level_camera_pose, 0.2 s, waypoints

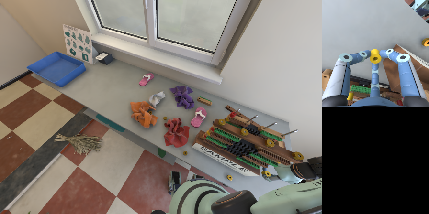R 580 706 26, -8 100 -2, -87 -6 49, 24, tips 0 -20 146, 17 10 146, -17 9 146. Base. Camera 774, 0 84 55, 100 0 0
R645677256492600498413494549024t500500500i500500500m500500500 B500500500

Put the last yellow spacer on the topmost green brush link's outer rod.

R649665263491600497413494549009t500505498i493497497m507496497
